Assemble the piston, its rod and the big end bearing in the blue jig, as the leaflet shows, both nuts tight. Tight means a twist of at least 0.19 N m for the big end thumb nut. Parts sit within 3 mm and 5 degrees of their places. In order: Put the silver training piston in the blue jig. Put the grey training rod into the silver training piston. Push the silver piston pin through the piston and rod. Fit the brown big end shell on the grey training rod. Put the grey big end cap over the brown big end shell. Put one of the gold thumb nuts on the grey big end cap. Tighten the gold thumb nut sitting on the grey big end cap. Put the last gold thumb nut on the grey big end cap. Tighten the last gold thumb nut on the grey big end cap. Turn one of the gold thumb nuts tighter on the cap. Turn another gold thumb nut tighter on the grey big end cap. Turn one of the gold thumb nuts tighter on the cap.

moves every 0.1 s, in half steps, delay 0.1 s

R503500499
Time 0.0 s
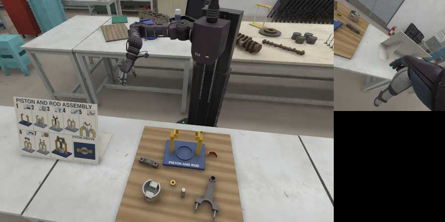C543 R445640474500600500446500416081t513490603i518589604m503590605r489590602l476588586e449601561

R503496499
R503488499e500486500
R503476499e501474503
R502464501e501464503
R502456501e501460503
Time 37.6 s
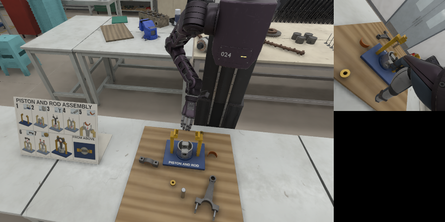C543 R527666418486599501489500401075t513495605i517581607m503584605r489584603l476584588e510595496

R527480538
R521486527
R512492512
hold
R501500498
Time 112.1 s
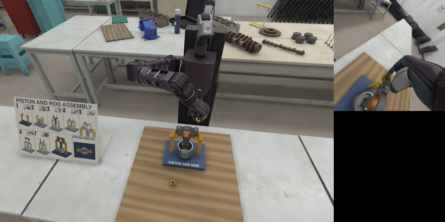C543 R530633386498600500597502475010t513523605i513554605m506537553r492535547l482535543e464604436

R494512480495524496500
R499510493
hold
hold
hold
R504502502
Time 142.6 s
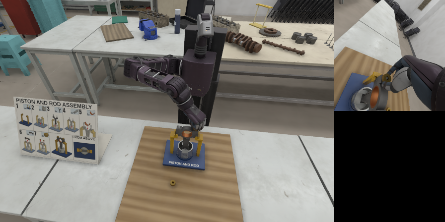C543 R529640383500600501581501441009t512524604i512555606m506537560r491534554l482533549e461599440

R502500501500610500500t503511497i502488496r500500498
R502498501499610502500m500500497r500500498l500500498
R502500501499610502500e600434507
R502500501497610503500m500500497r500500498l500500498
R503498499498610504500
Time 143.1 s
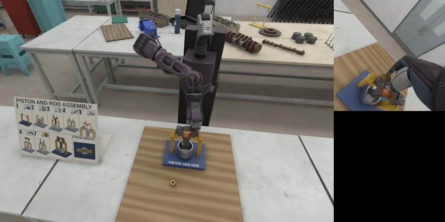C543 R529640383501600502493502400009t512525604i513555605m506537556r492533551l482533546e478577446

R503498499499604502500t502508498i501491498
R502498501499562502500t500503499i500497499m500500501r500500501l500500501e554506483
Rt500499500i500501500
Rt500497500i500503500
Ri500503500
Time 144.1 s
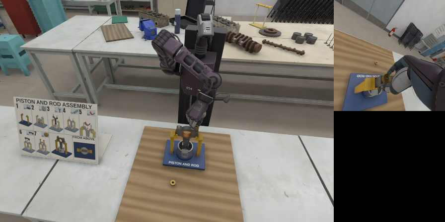C543 R529640383500600500432500426015t512520604i513559605m506536558r492533552l482533547e495575443

Rm499500503l500500501
R500500500r500500502l501500501
Rr500501502l501500503
Rl500500501
Rl500500501
R501498503500476500500l500500501
R504498502500436500500e443498514
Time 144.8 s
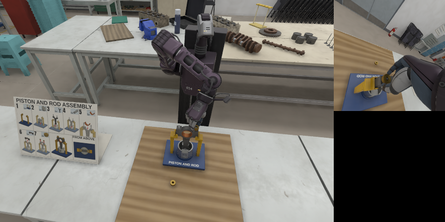C543 R529640383500600500432500426016t512520604i513559605m505536562r492534555l482533549e495575443

R501498503498406499500
R501498503498398499500e402524513
R501500503501396498500
R502500501500396500500
R502500501500396500500
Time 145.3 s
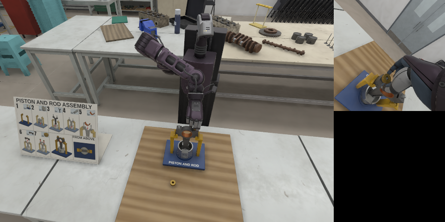C543 R529639384500600500514500401016t512520604i513559605m505536562r492534555l482533550e469583446

R502500501500396500500e438580481
R503500499500396500500t501505500i500495500
R503500499500396500500
R502500501501420498500t500505500i500495500
R502500501500464500500t500499500i500499500
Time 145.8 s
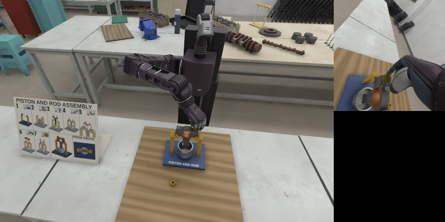C543 R529639383500600500585500447011t513523604i513557606m505536562r492534555l482533550e461601439

R501500503499516502500t499504499i500495499l500500499e498482510
R503500503499564502500t500509497i501490497m500500498r500500498l500500498
R503500503500592500500t501512496i502487496m500500497l501500498
R504500502500602500500t502511497r500500497l501500498e534406537
R502498501500602500500t502510498m500500497l501500498
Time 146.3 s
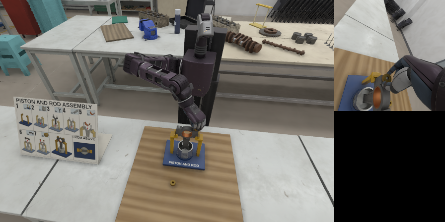C543 R529640383500600501563501422009t512525604i513555605m505536560r492534554l482533548e463590444

R502498501497604501500r500500498
R502500501499604502500m500500497r500500498l500500498
R502498501499604502500r500500498e598446500
R502498501499602502500
R502498501499602502500i501489497m500500498r500500498l500500498
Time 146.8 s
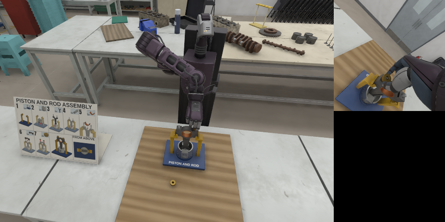C543 R529640383501600501482501402009t512524604i513555605m505536556r492534551l482533546e481576446

R502500501499578502500t501505499i500494499m500500499r500500499l500500499
Rt500501500i500501500m500500501r500500501l500500501
R501498503500484500500t500498500i500502500l500500501
R499500502500434500500t500497500i500503500m500500501
R499500502500406500500
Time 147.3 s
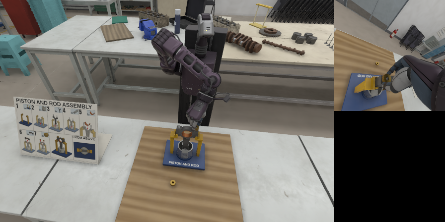C543 R529639383500600500439500421011t512523605i513557605m505536556r492533550l482533546e494574444

R501500503500398500500
R502500501501398498500t501499500m500500502r500500502l500500501e405542508
R502500501501398498500t501499500m500500504r500500503l501499502
R502500501498398499500m500500505
R500500500498396499500l500499502
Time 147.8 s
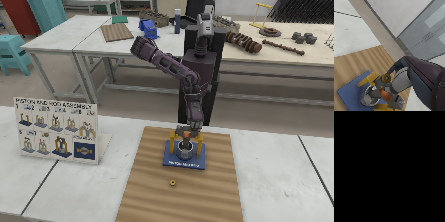C543 R529640384500600501534501406015t512520604i513559605m505536559r492533553l482533547e465587445

R500500500500398500500t500505500i500495500m500500503r500500502l500500503
R502500501500398500500
R504500502500420500500t500505500i500494500e503558469
R504500502t500504500i500499499
R504498502499516502500t500504499i501494498m500501499
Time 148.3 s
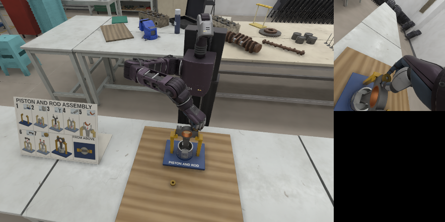C543 R529640383500600500590500457010t513523605i513557606m505536563r492533555l482532550e461604438

R503500503499564502500t500508497i501490497m500500498r500501498l500501498
R504500502500592500500t501512496i502486496m500500497r500500497l501500498e509420539
R504498502498600499500m500500497l501500498
R502498501498604499500t503511497m500500497r500500498l500500498
R502498501500602500500m500500497r500500498l500500498
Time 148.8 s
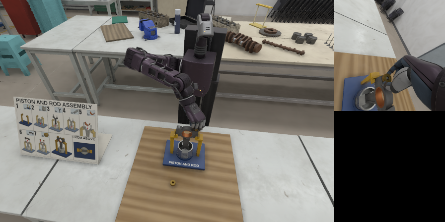C543 R529640383500600501554500416009t511525604i513556605m505536560r492534553l483533548e463590444

R502498501499602502500r500500498l500500498e589432507
R502498501499604502500m500500497r500500498l500500498
R502498501499604502500e604464494
R502498501500602500500i501488497m500500498r500500498l500501498
R502498501500580500500t501506499i500494499r500500499l500500499
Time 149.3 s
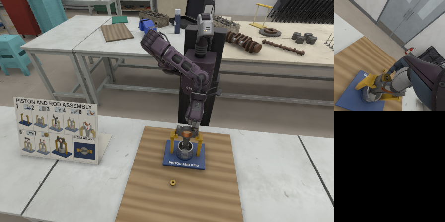C543 R529640383500600500464501407009t512524604i513555605m505537556r492534550l482533545e486575446

Rt500501500i500501500m500500501r500500501l500500501
R499500502499482502500t500498500i500502500
R499500502500434500500t501498500i501503500
R501500503500406500500
R501500503498398499500t500499500i500501500
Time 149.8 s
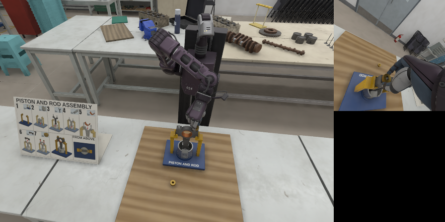C543 R529640383500600500452500412013t512522604i513558605m505537556r492533550l482533546e489575445

R501500503500398500500t500499500m500500502r500500502l500500501
R502500501500398500500t500498500m500500504r500500503e412554500
R502500501501398498500m500500504l500500501
R502498501501398498500m500500502l500500501
R500500500500398500500t500505500i500495500m500500503r499500503l500500503
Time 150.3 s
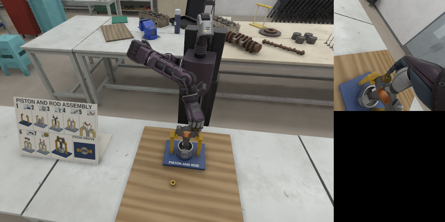C543 R529640384500600500543500410015t513520604i513559606m505536559r492533553l482533547e465587445

R500500500500396500500
R502500501498420499500t500505500i500499500
Rt500504500
R505500504499516502500t500503499i500494498r500500499e500482509
R505500502499564502500t501507498i501488497m500500498r500500498l501500499
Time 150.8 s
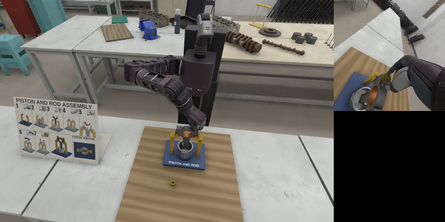C543 R528640383500600500591500459011t512524605i513558606m505536562r491533556l482533550e460604439

R504500502500592500500t502511496i502485496m500500497r500500497l501500498
R502498501500600500500t503512497e532406536
R502498501500602500500m500500497r500500497l500500498
R504498502499604502500i501488497l500500498
R504498502499604502500t502510497i501489497m500500497r500500498
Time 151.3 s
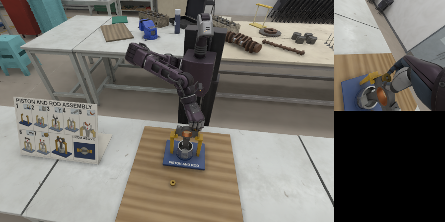C543 R529640384500600501529501404009t512525604i513556605m505536558r491533552l482533547e470582446

R502498501497604501500t502512497i501488497r500500498l501501498e598448500
R502498501497604501500m500500497r500500498
R502498501500604500500t502510497i501490497r500500498l500501498
R502500501500578500500t502505499i501495499m500500499r500500499l500500499
Rt501500500i500501500m500500502r500500501l500499501
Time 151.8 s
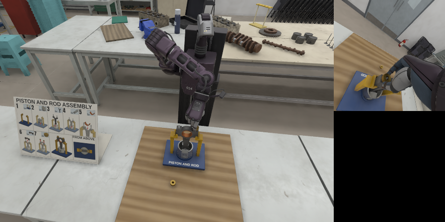C543 R529640383501600500440500420009t510524604i513555605m506536555r492533549l482534544e494574444

Rt503498500i500503500m500500502l500500501e514494504
R499498502t502497500i499504500l500500501
Ri500503500
Ri500501500
Rt501498500m500500503r500500502l501499502
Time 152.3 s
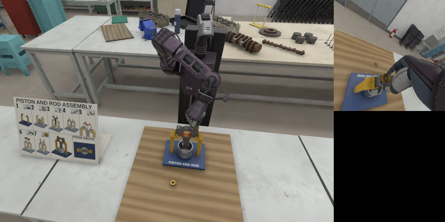C543 R529640384500600500434500425014t512521604i513559605m505536556r492533551l482534545e495574445

R502500501500478500500m500500504l500499503
R503500499500440500500m500500504l500499503
R503500499500412500500r500500502l500500502e416512511
R502500501500402500500m500500502
R502498501500400500500r500500502l500500501
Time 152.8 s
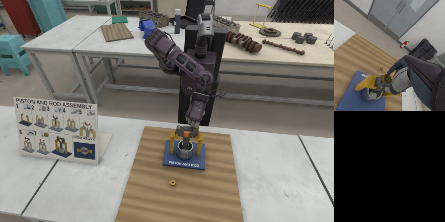C543 R529640383500600500476500403016t512519604i513559605m506536561r492533553l482533549e480577446

R502500501501402498500e410552499
R502500501501402498500t500505500i500495500r500501501l500500501
R502500501500402500500
R500500500498424499500t500505500i500495500
Rt500500499i500498500
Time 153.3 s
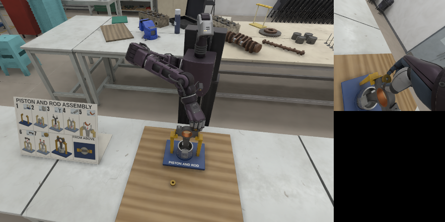C543 R529640383500600501555501416012t513522605i513556606m506536562r492534555l482533550e464590444

R502500501500516500500t500504499i501494499
R504500502501562503500t499509498i501490497m500500498r500500498l501500498e536440518
R505500502502588501500t500513497i502488496m500500497
R504498502500596500500r500500498
R502498501500596500500t503512497i501488497m500500497r500500498l501500498e586438508
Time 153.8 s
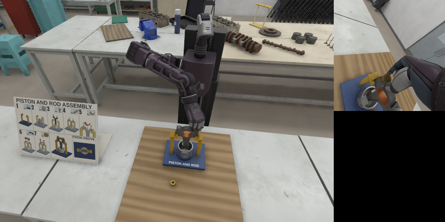C543 R529640383500600501534501406009t511523604i513554605m506536560r492534554l482533549e468585445

R502498501499598502500t505512497m500500497r500500498
R502498501499598502500r500500498l500500498
R502498501499598502500i502488496m500500497r500500498l500500498
R502498501500574500500t503506499i501494499m500500499r500500499l500500499
Rt501500500i499500500m500500501r500500501l500500501
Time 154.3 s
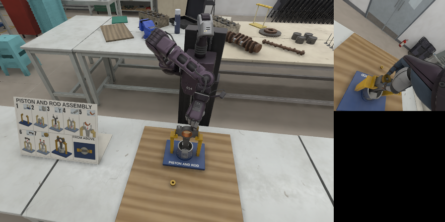C543 R529640383500600500442500419009t509523604i513554606m506536556r492534551l482533546e494574444

R501500503500484500500t502498500i499502500m500500502
R501500503500440500500t502496500i499504500
R499500502500412500500
R499498502498404499500t501499500i500503500e406526510
R501500503498402499500t501500500m500500502r500500502l500500501
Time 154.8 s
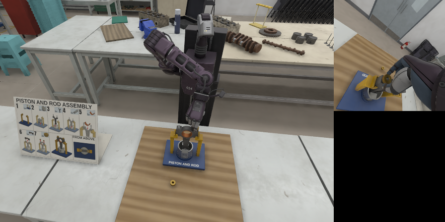C543 R529640383500600501478501402015t510519604i512559606m506536557r492534552l482533547e479577446

R504500502500404500500t502500500m500499503
R502500501500404500500t502505500i500493499m499500505r500500503l500500503
R500500500500404500500
R500500500500426500500e464558484
Rt500501500
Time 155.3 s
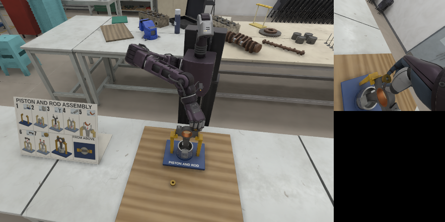C543 R529640383500600500555500416011t512522604i512556605m505536562r492534555l482533549e463591444

R504500502500516500500t500505499i501493498m500501499r500500499l500500499
R505498502500560500500t500510497i502489497m500500497r500500497l500500498
R505498502500588500500t501512497i502488497l501500498
R504500502499596502500m500500497l501501498e574426516
R504498502499596502500t505511497m500500497r500500498l501501498
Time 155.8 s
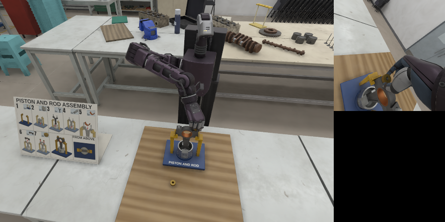C543 R529640383501600501526501403009t508523604i513554605m505536560r492534553l482533548e471582446

R502498501499598502500t507512497r500500498l500500498e593450502
R502498501499598502500m500500497r500500498l500500498
R502498501499600502500
R504498502500576500500t504505499i500494498m500500499
Rt501500500i500501500m500500502r500500501l500500501
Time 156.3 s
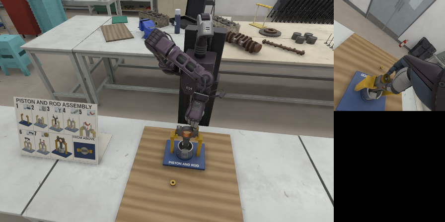C543 R528640383501600500448500415009t507524604i514554605m505537556r492534550l482534545e490575445

R504500502499506502500t500497500i500502500m500500502
R504500502t501496500i501503500
R504500502500498500500e505496504
Rt500499500
Rt501500500m500500501r500500501l500500501
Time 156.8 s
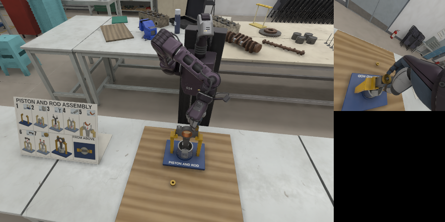C543 R529640383500600500436500423014t508520604i514558605m505537557r492534551l482534546e495574444

Rt503500501i499501500m500500503r500500502l500499502
R500498500500480500500t504499501m500500504
R499498502500442500500r500500502l500499502
R498498504500414500500t502500500
R499498502500406500500m500500501r500500502e410522510
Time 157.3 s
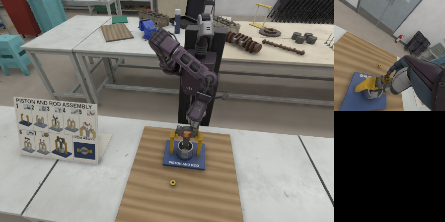C543 R529640383500600500452500412016t511519604i513559605m505536561r492534553l482533548e489574445

R500500500500406500500t501500500l500500501
R504500502500406500500
R502500501500406500500t501505500i500495500
R500500500500406500500
R500500500498428499500t500505500i499495500e460556486
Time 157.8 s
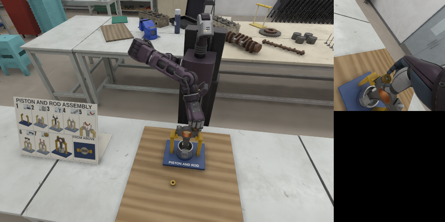C543 R529639384500600500537500407014t512520604i513558606m505536562r492533555l482532550e467586445

Rt500501500i500497499
R504500502500516500500t500505499i501493498
R504500502502560501500t501509497i502489496m500500498r500500498l501501498
R504498502502584501500t501512496i502488496m500500497
R504498502499592502500t502511497r500500497e574430516
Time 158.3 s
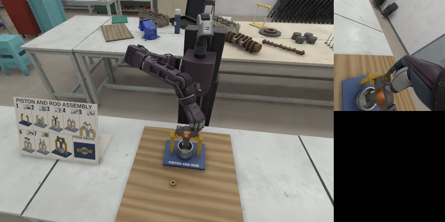C543 R529640383501600501540500408010t511524604i513555605m505536561r492534554l482533549e468584446

R504498502499592502500t505511497m500500497l500500498
R504498502499592502500r500500498
R502498501499594502500i500489497m500500497r500500498l500500498e592466495
R501498503500594500500
R504498502500572500500t504506499i500495499m500500499
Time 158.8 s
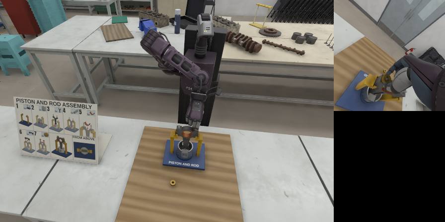C543 R529640383500600500465500406009t508524604i514554605m505536557r492533551l482533546e486575446

Rt501500500i501500500m500500502r500500501l500500501
R504500502499484502500t500498500i501502500m500500502e491496505
R502500501500440500500t501498500
R501500503500416500500
R499500502500410500500e412524511
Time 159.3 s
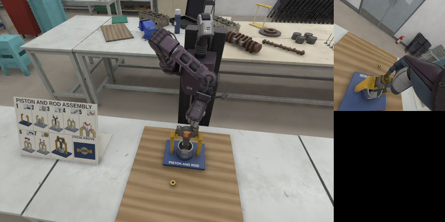C543 R529639383500600500455500411012t508522604i514557605m505536558r492533552l482533547e489574446

R502500501501408498500
R504500502501408498500
R502500501500408500500t504504501i499497500m500500505r499500504l500499503e424560492
R500500500500408500500i499502500
R502498501498428499500t503504500
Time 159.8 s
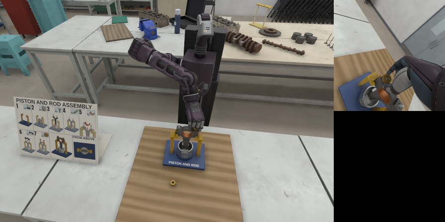C543 R529640383500600501537501407012t509522604i514557605m505536559r492533552l482533547e467585446

Rt502503499i500497499m500501501
R503500499500516500500t501507498i501491499m500500498r500501499l500501499
R504500500502560501500t501511496i501487497m500500497r500500497l501500498e536442516
R504500502499584502500t501512497l501500498
R504500502499590502500t503513496m500500497r500500498l501500498
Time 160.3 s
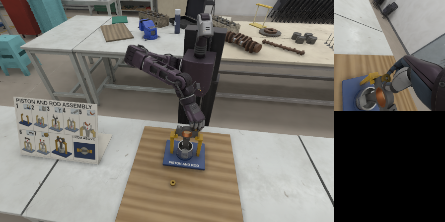C543 R529640383501600501547500412010t512524604i513555605m505536561r491534554l482533549e465588445

R502498501500592500500r500500498l501500498e582444508
R502498501500594500500t507513497m500500497r500500498
R504498502499594502500t507512497m500500497r500500498l500500498
R504498500499592502500e594482490
R506498501500572500500t504505499i500495499m500500499
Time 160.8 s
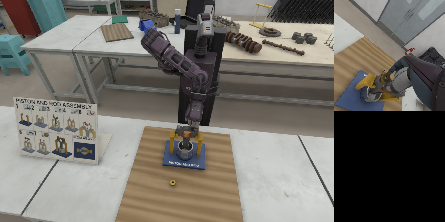C543 R528640383500600500458500409007t508526604i513555605m505537556r492533551l482533546e491573446

Rt501499500i500501500m500500502r500500501l500500501
Rt502496500i500503500m500500502
R507500499500498500500i500503500
R504500500t502498500
hold
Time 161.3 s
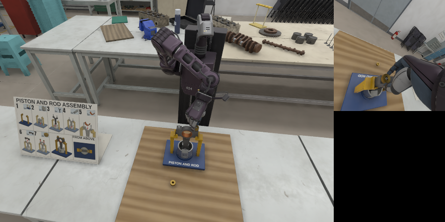C543 R529639383500600500438500421012t508523603i513557605m505536557r492533551l482533546e495573445

hold
Rt500498500i500501500
Rt501497500m500500501r500500501l501500501
R502488501498498499500t502494501i500505500m500500503r500500502
R500464500497494497500t503495501m500500504r500501503l500500502
R490456489493482490500t503496501l500500502
R475466467492464483500m500500502r500500502
